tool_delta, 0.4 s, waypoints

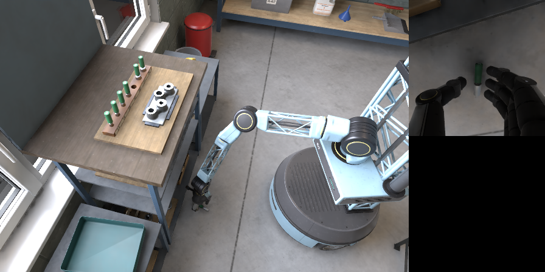R 1 1713 709, 0 100 0, 53 0 85, 41, tips 0 -35 176, 30 29 178, 0 29 178, -30 29 178. Base. Camera 1771, 1 81 59, 100 -2 0

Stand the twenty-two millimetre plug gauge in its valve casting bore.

R498500505500500501494t500505498i500497499m500496499r500496499 B500500500
